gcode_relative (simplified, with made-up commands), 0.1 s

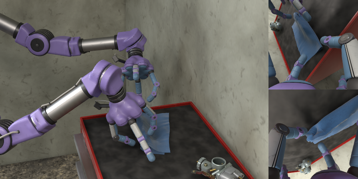R 712 -404 52, 42 6 -90, 89 13 43, 49, tips 0 -35 178, 145 0 158, 0 33 178, -145 0 158. L 736 -163 64, -3 -81 -58, -99 11 -10, 60, tips 0 40 179, 146 0 157, 0 -39 179, -146 0 158. Camera 534 -1660 905, 11 88 -47, 99 -12 0

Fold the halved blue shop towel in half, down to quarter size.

T1 G91 G1 X0.3 Y0.4 Z3.1 A-1.7 B0.8 C2.9 S49.5
T1 M100 (ring) -1.2 0.0 -0.3
T2 G91 G1 X0.1 Y11.3 Z4.3 A0.4 B0.5 C0.0 S60.4
